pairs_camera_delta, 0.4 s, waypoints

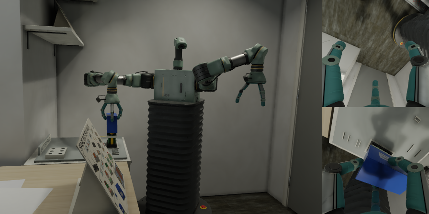R -288 67 1576, -3 99 14, -20 -14 97, 64, tips 0 -39 144, 35 21 145, -35 21 144. L 467 -28 1337, -3 99 13, -93 -8 35, 142, tips 0 82 147, 71 -41 147, -71 -41 147. Base. Camera 470, 3 -99 -13

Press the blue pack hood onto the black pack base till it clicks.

R: position x=+3 y=+1 z=+1 rotation rx=-0.5 ry=-0.1 rz=+0.2 grip=-14 thumb thumb_x=+0 thumb_y=+13 thumb_z=-3 index index_x=-21 index_y=-11 index_z=-7 middle middle_x=+21 middle_y=-10 middle_z=-7 | L: position x=-1 y=+0 z=+0 rotation rx=+0.0 ry=+0.0 rz=+0.1 | base forward=+0 left=+0 turn_left=+0.0
